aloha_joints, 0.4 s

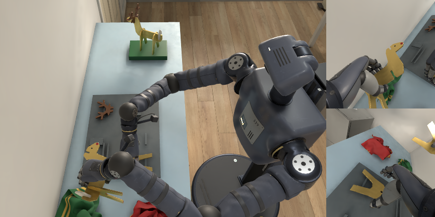R joints 52 27 -44 90 75 -80 -33, 553 -74 61, 0 1 -100, 22 98 1, 89, tips 15 -6 124, 21 99 125, 4 98 125, -13 99 122, -28 99 105. L joints 79 14 -49 69 54 -82 7, 693 50 231, 6 3 -100, -83 55 -4, 44, tips 15 -16 124, 21 -75 125, 4 -75 126, -13 -75 122, -28 -70 109. Torso joints 624. Base. Camera 571 470 1153, -14 -57 -81, -97 25 0
[1.380, 0.241, -0.855, 1.196, 0.939, -1.425, 0.123, 0.46, 0.015, -0.016, 0.124, 0.021, -0.075, 0.125, 0.004, -0.075, 0.126, -0.013, -0.075, 0.122, -0.028, -0.070, 0.109, 0.915, 0.474, -0.776, 1.563, 1.316, -1.404, -0.579, 0.93, 0.015, -0.006, 0.124, 0.021, 0.099, 0.125, 0.004, 0.098, 0.125, -0.013, 0.099, 0.122, -0.028, 0.099, 0.105, 0.624, 0.000, 0.000, 0.000]

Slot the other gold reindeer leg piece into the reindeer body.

[1.380, 0.242, -0.857, 1.198, 0.937, -1.426, 0.124, 0.31, 0.015, -0.043, 0.118, 0.021, -0.060, 0.122, 0.004, -0.068, 0.124, -0.012, -0.072, 0.121, -0.028, -0.070, 0.109, 0.906, 0.474, -0.780, 1.560, 1.312, -1.397, -0.587, 0.92, 0.015, -0.005, 0.124, 0.021, 0.099, 0.125, 0.004, 0.098, 0.125, -0.012, 0.099, 0.121, -0.028, 0.098, 0.105, 0.624, 0.000, 0.000, 0.000]
